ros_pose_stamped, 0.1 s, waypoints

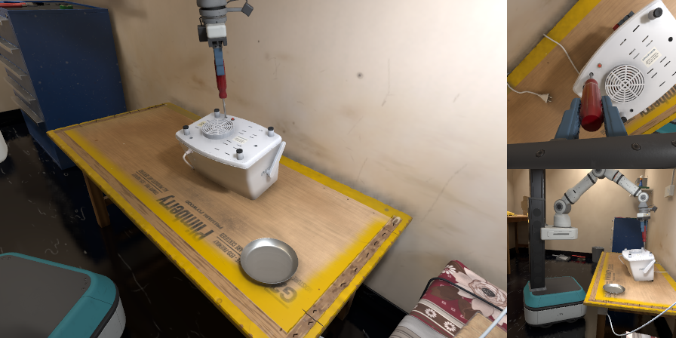R 555 -428 325, 12 -6 -99, -92 -39 -8, 25. Base. Camera -262 -711 528, 83 18 -52, 23 -97 4
pose: {position: {x: 0.5548, y: -0.4278, z: 0.3250}, orientation: {x: -0.832, y: 0.551, z: -0.065, w: 0.007}}
gripper: {position: 0.0255}
base: {forward: 0.0000, left: 0.0000, turn_left: 0.000}

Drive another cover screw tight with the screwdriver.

pose: {position: {x: 0.5556, y: -0.4284, z: 0.3218}, orientation: {x: -0.864, y: 0.498, z: -0.069, w: 0.006}}
gripper: {position: 0.0001}
base: {forward: 0.0002, left: 0.0000, turn_left: 0.000}
